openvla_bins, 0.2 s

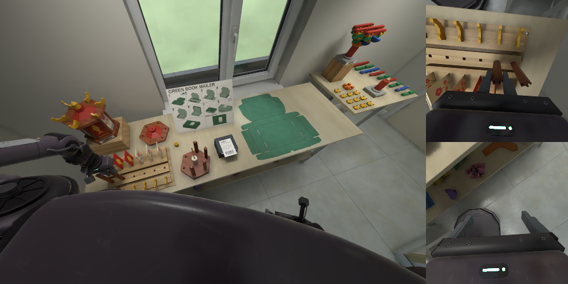R 293 314 608, 7 21 98, 97 19 -11, 110. L -510 155 715, 0 52 85, -95 26 -15, 24. Base. Camera 822, 0 -52 -85

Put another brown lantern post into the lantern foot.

128 128 128 128 128 128 255 128 122 118 128 128 128 0 128 128 128
